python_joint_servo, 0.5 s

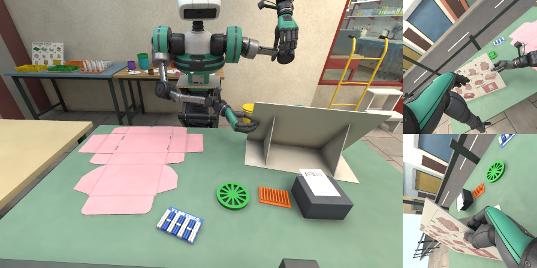R joints 45 -5 -57 73 -164 26 -52, 545 280 934, 10 99 0, 87 -9 -49, 0, tips 15 40 124, 20 53 125, 4 53 125, -13 53 121, -27 52 109. L joints -9 78 67 128 92 -106 28, 332 379 1183, 0 1 -100, -100 -1 0, 96, tips 15 12 123, 21 -106 124, 4 -106 125, -13 -107 122, -28 -104 102. Torso joints 250. Base. Camera 1233 91 1297, -85 -5 -53, -6 100 1
right.servo_j([0.782, -0.090, -1.000, 1.273, -2.865, 0.453, -0.908])
right.gripper.move(0.000)
right.move_thumb(0.015, 0.040, 0.124)
right.move_index(0.020, 0.053, 0.125)
right.move_middle(0.004, 0.053, 0.125)
right.move_ring(-0.013, 0.053, 0.121)
right.move_little(-0.027, 0.052, 0.109)
left.servo_j([-0.150, 1.359, 1.166, 2.234, 1.605, -1.844, 0.484])
left.gripper.move(0.096)
left.move_thumb(0.015, 0.012, 0.123)
left.move_index(0.021, -0.106, 0.124)
left.move_middle(0.004, -0.106, 0.125)
left.move_ring(-0.013, -0.107, 0.122)
left.move_little(-0.028, -0.104, 0.102)
torso.move(0.250)
base.move(0.000, 0.000, 0.000)

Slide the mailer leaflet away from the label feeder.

right.servo_j([0.780, -0.089, -0.999, 1.275, -2.864, 0.452, -0.908])
right.move_thumb(0.016, 0.054, 0.119)
right.move_index(0.020, 0.046, 0.122)
right.move_middle(0.004, 0.049, 0.123)
right.move_ring(-0.013, 0.052, 0.120)
right.move_little(-0.026, 0.052, 0.109)
left.servo_j([-0.149, 1.360, 1.166, 2.235, 1.606, -1.844, 0.486])
base.move(0.000, 0.117, -0.001)
